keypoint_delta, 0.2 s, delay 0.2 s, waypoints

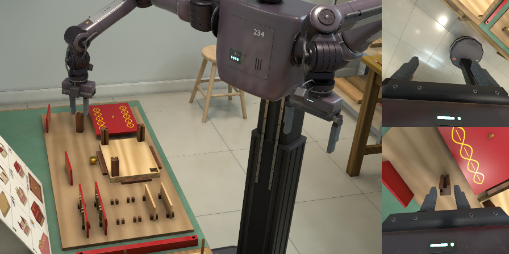R -344 1009 1893, 0 100 0, 98 0 -20, 35. L 322 678 1204, 0 100 0, -74 0 68, 110. Base. Camera 1103, 3 48 87, 100 -6 0

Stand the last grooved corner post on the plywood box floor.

R499525501500500500500500499 L499500500 B500500500
